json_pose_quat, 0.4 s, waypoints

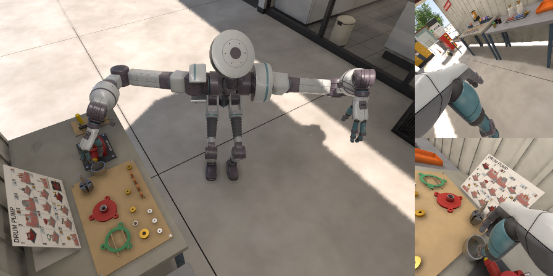R 544 -730 112, 8 2 -100, 83 -55 6, 33, tips 21 32 154, 34 85 155, 9 85 155. L 508 568 259, 0 0 -100, -100 0 0, 119, tips 21 14 152, 30 -130 154, 6 -130 154. Base. Camera 1401 -158 1230, -66 1 -75, 2 100 0
{"right": {"position": [0.544, -0.730, 0.112], "rotation": [0.010, 0.879, 0.474, 0.042], "gripper": 0.033, "thumb": [0.021, 0.032, 0.154], "index": [0.034, 0.085, 0.155], "middle": [0.009, 0.085, 0.155]}, "left": {"position": [0.508, 0.568, 0.259], "rotation": [0.000, -0.707, 0.707, 0.000], "gripper": 0.119, "thumb": [0.021, 0.014, 0.152], "index": [0.030, -0.130, 0.154], "middle": [0.006, -0.130, 0.154]}, "base": [0.000, 0.000, 0.000]}

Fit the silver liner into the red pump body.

{"right": {"position": [0.538, -0.743, 0.098], "rotation": [0.002, 0.914, 0.399, 0.072], "gripper": 0.066, "thumb": [0.021, 0.013, 0.154], "index": [0.034, 0.103, 0.155], "middle": [0.009, 0.103, 0.155]}, "base": [0.000, 0.000, 0.001]}
